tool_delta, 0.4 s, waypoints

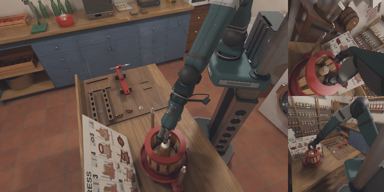R 69 555 333, -7 100 -4, -61 -8 -79, 57, tips 15 11 125, 24 83 125, 6 84 126. Base. Camera 774, -3 71 70, 100 5 0

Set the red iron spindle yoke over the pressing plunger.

R486415465503498500501t500500500i500500500m500500500 B500500500
